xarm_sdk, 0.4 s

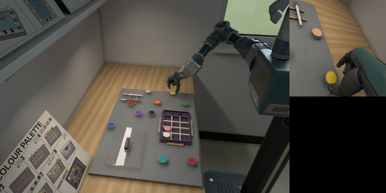R 439 -316 59, 1 0 -100, 71 -70 1, 29, tips 15 17 124, 15 77 126, 6 43 74, -10 40 66, -22 39 59. Base. Camera 475 836 798, 10 -81 -57, -99 -13 1
arm.set_servo_cartesian([439.1, -315.9, 59.5, 179.6, -0.3, 45.5])
arm.set_gripper_position(255)
arm.move_thumb(15.3, 16.6, 124.3)
arm.move_index(14.7, 77.3, 125.6)
arm.move_middle(6.1, 43.3, 74.0)
arm.move_ring(-9.8, 40.2, 65.8)
arm.move_little(-21.8, 39.4, 59.2)
base.move(0.0, 0.0, 0.0)

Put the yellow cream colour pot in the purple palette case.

arm.set_servo_cartesian([438.5, -316.0, 38.1, 179.6, -0.3, 45.4])
arm.set_gripper_position(186)
arm.move_thumb(15.3, 21.6, 124.3)
arm.move_index(15.7, 71.3, 125.6)
arm.move_middle(6.2, 43.3, 73.4)
arm.move_ring(-9.9, 40.0, 65.5)
arm.move_little(-21.5, 39.4, 59.3)
base.move(0.0, 0.1, 0.0)
